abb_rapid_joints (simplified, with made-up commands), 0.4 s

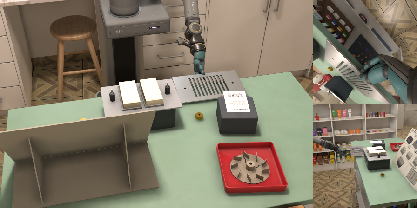R joints -101 90 -62 108 -3 -8 -82, 518 236 798, 99 -1 15, 15 0 -99, 0, tips 14 34 104, 19 45 105, 6 46 105. Torso joints 513. Base. Camera 1781 -226 1748, -75 16 -64, 22 98 0
MoveAbsJ [-100.8,89.8,-61.7,108.2,-2.6,-8.0,-82.3], v10, fine, tool0;
g_MoveTo 0.0;
Set_thumb [13.5,34.2,104.0];
Set_index [19.4,45.0,104.6];
Set_middle [5.5,45.9,104.6];
Set_torso [512.7];
Set_base [0.0,0.0,0.0];

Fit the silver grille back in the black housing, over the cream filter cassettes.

MoveAbsJ [-103.6,90.7,-64.5,110.3,-1.7,-8.0,-81.8], v60, fine, tool0;
Set_thumb [20.7,76.7,68.9];
Set_index [14.4,23.7,92.3];
Set_middle [3.0,23.6,90.2];
Set_base [-0.1,0.0,0.0];
